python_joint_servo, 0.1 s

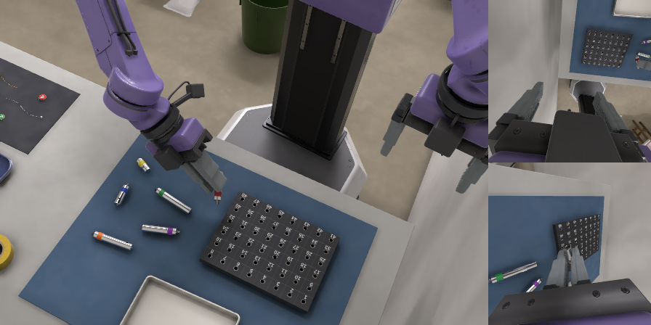R joints 104 21 58 84 -17 -43 28, 538 53 89, -3 69 -73, -15 71 68, 12. L joints 160 -17 -30 95 52 -92 -4, 480 338 319, 0 0 -100, 0 -100 0, 94. Torso joints 707. Camera 954 305 912, -49 -23 -84, -51 86 6
right.servo_j([1.817, 0.365, 1.007, 1.462, -0.302, -0.745, 0.482])
right.gripper.move(0.012)
left.servo_j([2.799, -0.291, -0.525, 1.650, 0.902, -1.602, -0.065])
left.gripper.move(0.094)
torso.move(0.707)

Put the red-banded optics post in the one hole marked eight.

right.servo_j([1.789, 0.314, 0.986, 1.344, -0.106, -0.770, 0.746])
right.gripper.move(0.000)
